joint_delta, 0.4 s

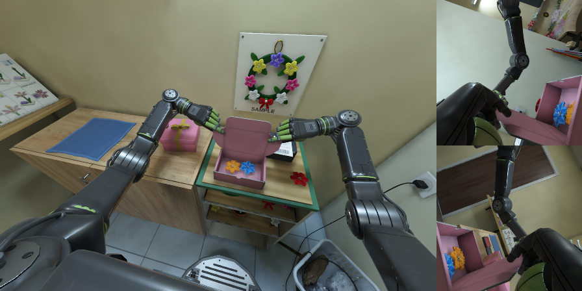R joints 55 19 -17 59 104 -103 -104, 543 -104 965, 17 69 -70, -58 65 50, 30, tips 15 15 124, 15 78 126, 6 43 74, -10 40 66, -21 39 60. L joints 58 23 -24 55 111 -102 -109, 548 126 968, 17 -70 -70, 60 63 -49, 31, tips 15 -15 124, 15 -78 126, 6 -44 75, -10 -40 66, -21 -39 59. Torso joints 375. Base. Camera 104 18 1346, 68 16 -71, 22 -97 0

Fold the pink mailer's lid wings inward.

R484502494528489548614501t500500500i500500500m500500499r500500500l500500500 L483498494528489549609501t500500500m500500500r500500500l500500500 B500500500
